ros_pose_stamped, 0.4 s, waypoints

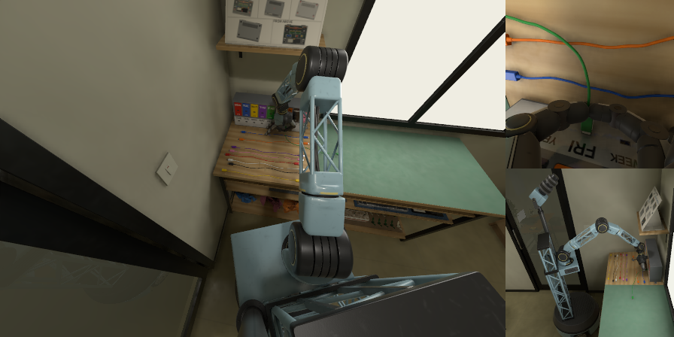R 839 -216 817, 7 -25 -96, 34 92 -22, 0, tips 0 -13 158, 30 126 155, 0 8 160, -30 122 159. Base. Camera 10 188 1625, 56 -12 -82, -21 -98 0
pose: {position: {x: 0.8386, y: -0.2155, z: 0.8168}, orientation: {x: 0.165, y: 0.977, z: -0.121, w: 0.056}}
gripper: {position: 0.0000}
thumb: {thumb_x: 0.0000, thumb_y: -0.0126, thumb_z: 0.1581}
index: {index_x: 0.0303, index_y: 0.1264, index_z: 0.1554}
middle: {middle_x: 0.0000, middle_y: 0.0075, middle_z: 0.1604}
ring: {ring_x: -0.0303, ring_y: 0.1220, ring_z: 0.1595}
base: {forward: 0.0000, left: 0.0000, turn_left: 0.000}

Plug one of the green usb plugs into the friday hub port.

pose: {position: {x: 0.8450, y: -0.2174, z: 0.8195}, orientation: {x: 0.165, y: 0.977, z: -0.121, w: 0.057}}
thumb: {thumb_x: 0.0000, thumb_y: -0.0044, thumb_z: 0.1530}
index: {index_x: 0.0303, index_y: 0.1257, index_z: 0.1561}
middle: {middle_x: 0.0000, middle_y: -0.0061, middle_z: 0.1518}
ring: {ring_x: -0.0303, ring_y: 0.1260, ring_z: 0.1555}
base: {forward: 0.0001, left: 0.0000, turn_left: 0.000}
